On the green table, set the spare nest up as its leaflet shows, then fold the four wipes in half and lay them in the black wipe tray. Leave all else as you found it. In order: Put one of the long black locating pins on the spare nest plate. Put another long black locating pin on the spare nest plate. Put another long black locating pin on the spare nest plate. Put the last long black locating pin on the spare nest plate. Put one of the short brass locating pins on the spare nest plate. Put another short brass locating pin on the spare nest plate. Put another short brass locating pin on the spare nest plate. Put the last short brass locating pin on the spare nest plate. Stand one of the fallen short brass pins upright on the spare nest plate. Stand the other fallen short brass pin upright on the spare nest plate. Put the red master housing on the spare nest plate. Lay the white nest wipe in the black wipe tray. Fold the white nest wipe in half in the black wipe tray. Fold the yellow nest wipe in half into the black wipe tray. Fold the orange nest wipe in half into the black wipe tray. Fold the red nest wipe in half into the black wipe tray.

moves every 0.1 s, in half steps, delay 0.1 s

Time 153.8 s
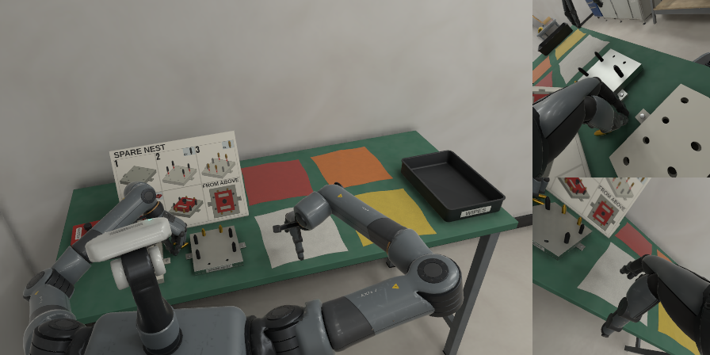C535 R507714472500600500480500598096t517487622i529606623m506607625r482607621e568656380 L412735490487599490401488503000t516458623i524448625m506456566r487458559e351701423

L500480500t501513500i501488500m500500507r500501506
L500470500501502497500t500512501i501489501m500500506r500501505
L502466504t500507501i500494501m500500503r500500503
L502466510503504497500i500498500
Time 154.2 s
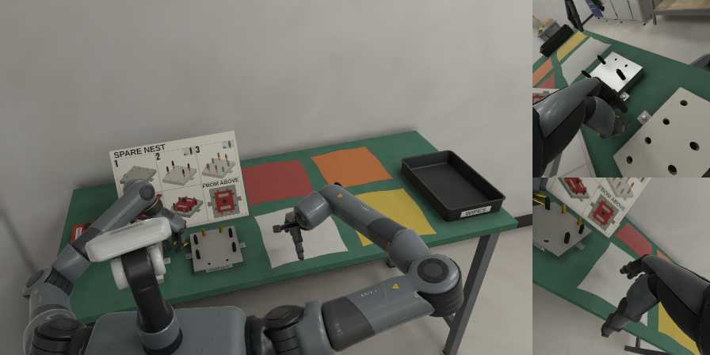C535 R507714472500600500480500598096t517487622i529606623m506607625r482607621e568656380 L412731490488599491401488504006t517469623i525437625m506456574r487460565e351699423

L503468518504506494500
L506472524505508491500
L507474527507508491500
L505474528509508490500
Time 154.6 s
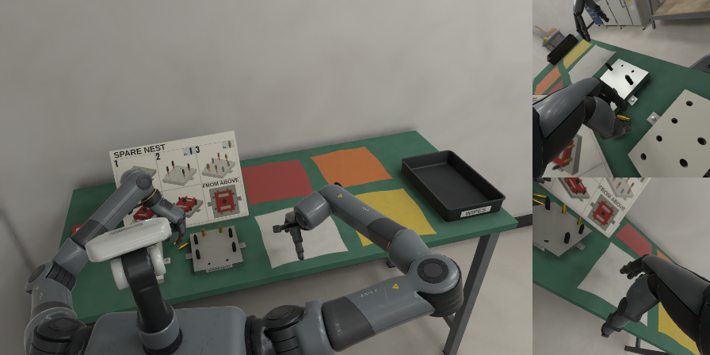C535 R507714472500600500480500598096t517487622i529606623m506607625r482607621e568656380 L413723494493600495401493509010t517472624i525435625m506456575r487460567e355696427

L504476524507508491500
L504480520505508491500
L502486514504506494500
L502492510
